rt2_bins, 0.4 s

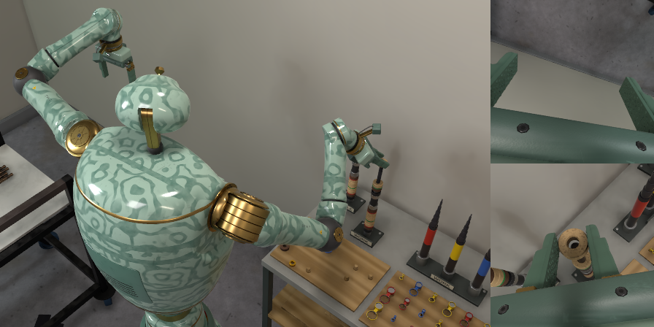R 595 -379 360, 54 -53 -65, -69 -72 1, 30. L 372 460 478, 0 0 -100, 0 100 0, 110. Base. Camera -656 -718 1536, 60 40 -69, 55 -84 -1

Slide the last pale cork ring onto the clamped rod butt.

0 129 127 115 128 128 128 206 128 128 128 128 128 128 0 128 128 128
